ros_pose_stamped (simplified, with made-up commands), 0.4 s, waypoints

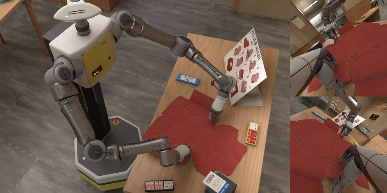R 657 -42 17, 1 13 -99, 22 97 13, 35, tips 13 13 123, 16 81 123, 7 47 80, -11 44 71. L 675 281 16, -1 -13 -99, -12 98 -13, 36, tips 13 -12 123, 17 -81 123, 7 -47 80, -11 -44 71. Base. Camera 1035 -786 1592, -39 49 -78, 82 57 -5
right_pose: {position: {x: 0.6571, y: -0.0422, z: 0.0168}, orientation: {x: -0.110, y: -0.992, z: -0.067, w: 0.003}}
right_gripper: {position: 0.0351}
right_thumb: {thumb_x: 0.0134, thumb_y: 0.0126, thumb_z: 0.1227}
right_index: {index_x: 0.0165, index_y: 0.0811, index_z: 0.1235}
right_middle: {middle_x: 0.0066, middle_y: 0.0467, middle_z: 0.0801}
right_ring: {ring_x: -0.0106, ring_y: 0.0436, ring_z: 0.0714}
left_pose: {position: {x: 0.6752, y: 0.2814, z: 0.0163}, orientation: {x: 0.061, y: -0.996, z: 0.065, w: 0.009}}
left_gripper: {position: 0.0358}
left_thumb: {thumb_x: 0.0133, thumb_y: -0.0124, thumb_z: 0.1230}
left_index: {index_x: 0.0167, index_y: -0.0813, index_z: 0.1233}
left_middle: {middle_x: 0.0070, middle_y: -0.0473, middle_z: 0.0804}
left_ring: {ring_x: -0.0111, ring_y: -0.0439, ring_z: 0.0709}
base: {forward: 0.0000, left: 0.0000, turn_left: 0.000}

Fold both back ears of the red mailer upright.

right_pose: {position: {x: 0.6556, y: -0.0277, z: 0.0488}, orientation: {x: -0.110, y: -0.991, z: -0.070, w: 0.003}}
right_gripper: {position: 0.0194}
right_thumb: {thumb_x: 0.0163, thumb_y: 0.0273, thumb_z: 0.1212}
right_index: {index_x: 0.0167, index_y: 0.0809, index_z: 0.1231}
right_middle: {middle_x: 0.0066, middle_y: 0.0468, middle_z: 0.0802}
right_ring: {ring_x: -0.0106, ring_y: 0.0437, ring_z: 0.0717}
left_pose: {position: {x: 0.6739, y: 0.2674, z: 0.0486}, orientation: {x: 0.061, y: -0.996, z: 0.069, w: 0.009}}
left_gripper: {position: 0.0204}
left_thumb: {thumb_x: 0.0162, thumb_y: -0.0267, thumb_z: 0.1214}
left_index: {index_x: 0.0165, index_y: -0.0815, index_z: 0.1230}
base: {forward: 0.0001, left: 0.0000, turn_left: 0.000}
